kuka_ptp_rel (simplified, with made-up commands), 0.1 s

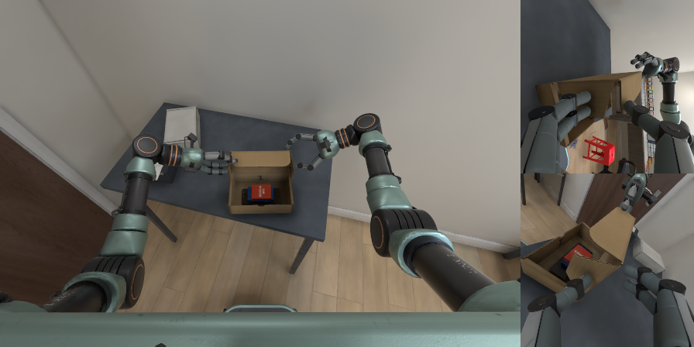R joints 37 8 55 66 -95 -44, 600 -110 944, 0 87 -50, 73 35 59, 42, tips 0 -30 145, 12 30 146, -12 29 146. L joints 19 10 82 71 -87 88, 557 100 954, 16 -87 -46, -19 -49 85, 46, tips 0 32 146, 12 -31 146, -12 -31 146. Torso joints 772. Base. Head 0 55. Camera 127 0 1523, 57 0 -82, 0 -100 0

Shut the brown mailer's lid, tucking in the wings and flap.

R: PTP_REL {A1 -0.56, A2 -0.21, A3 0.89, A4 -0.08, A5 0.03, A6 0.38}
L: PTP_REL {A1 0.02, A2 -0.59, A3 -0.35, A4 -0.60, A5 0.12, A6 0.30}
